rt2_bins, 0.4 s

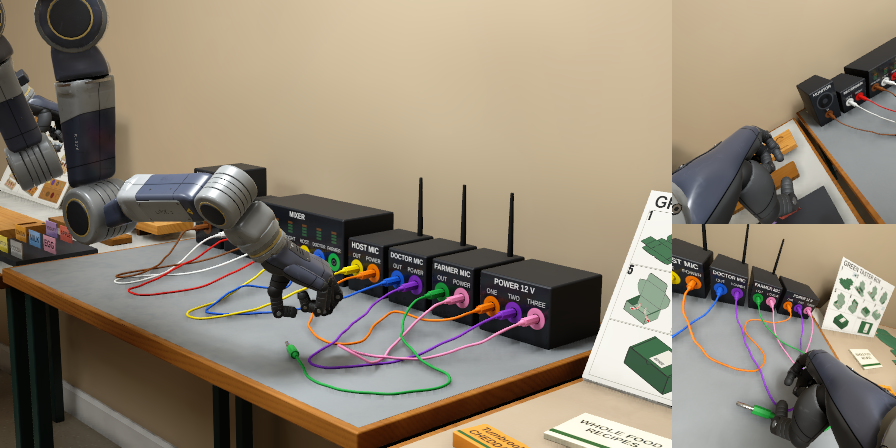R 282 -510 61, 12 19 -97, 85 -52 1, 12, tips 17 28 106, 18 66 108, 7 44 74, -10 40 66, -22 39 59. L 358 421 211, 14 -20 -97, -99 3 -15, 12, tips 17 -27 106, 17 -66 108, 6 -43 74, -10 -40 66, -22 -39 59. Base. Camera -628 -1669 504, 63 75 -20, 77 -64 0

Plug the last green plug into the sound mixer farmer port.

0 116 127 121 128 128 144 224 128 128 128 128 128 128 128 128 128 128 128 128 128 128 128 128 128 128 128 128 128 221 128 128 128 128 128 128 128 128 128 128 128 128 128 128 128 128 128 128
